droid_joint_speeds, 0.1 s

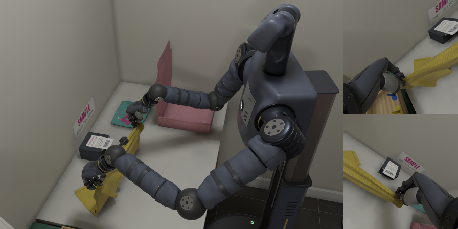R joints 15 22 -14 110 3 -89 38, 537 -265 195, 0 0 -100, 93 -36 0, 0, tips 13 41 124, 22 50 125, 3 52 127, -13 47 122, -28 49 109. L joints 54 19 -58 72 38 -60 23, 669 68 196, 0 0 -100, -93 37 0, 0, tips 16 -36 125, 21 -51 126, 8 -50 125, -13 -47 122, -27 -49 109. Torso joints 812. Base. Camera 417 977 1264, -3 -77 -63, -100 3 0

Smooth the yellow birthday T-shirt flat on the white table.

[-0.27, 0.01, -0.06, 0.11, -0.26, 0.32, 0.13, 1.00, 0.000, 0.000, 0.000, 0.000, 0.000, 0.000, 0.000, 0.000, 0.000, 0.000, 0.000, 0.000, 0.000, 0.000, 0.000, -0.21, 0.11, 0.00, 0.19, -0.24, 0.26, 0.15, 1.00, 0.000, 0.000, 0.000, 0.000, 0.000, 0.000, 0.000, 0.000, 0.000, 0.000, 0.000, 0.000, 0.000, 0.000, 0.000, 0.000, 0.000, 0.000, 0.00]
